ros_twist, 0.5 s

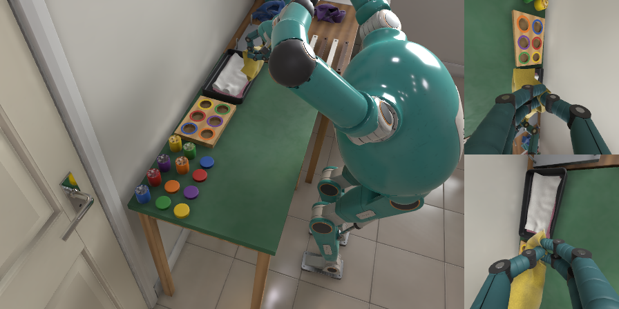R 443 -146 228, 49 -3 -87, -85 -22 -47, 0, tips 0 -3 141, 12 6 145, -12 3 145. L 450 27 314, 58 -20 -79, 80 -2 60, 0, tips 0 2 143, 12 -1 144, -12 -5 147. Base. Camera 181 1010 1009, 21 -62 -76, -94 -33 1

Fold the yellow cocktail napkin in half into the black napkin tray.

right_twist: {linear: {x: -0.013, y: 0.000, z: -0.030}, angular: {x: 0.19, y: 0.13, z: -0.27}}
right_gripper: {position: 0.000}
right_thumb: {thumb_x: 0.000, thumb_y: 0.000, thumb_z: 0.000}
right_index: {index_x: 0.000, index_y: 0.000, index_z: 0.000}
right_middle: {middle_x: 0.000, middle_y: 0.000, middle_z: 0.000}
left_twist: {linear: {x: -0.005, y: -0.038, z: 0.047}, angular: {x: 0.21, y: -0.22, z: 0.22}}
left_gripper: {position: 0.000}
left_thumb: {thumb_x: 0.000, thumb_y: 0.000, thumb_z: 0.000}
left_index: {index_x: 0.000, index_y: 0.000, index_z: 0.000}
left_middle: {middle_x: 0.000, middle_y: 0.000, middle_z: 0.000}
cmd_vel: {linear: {x: 0.000, y: 0.000}, angular: {z: 0.000}}
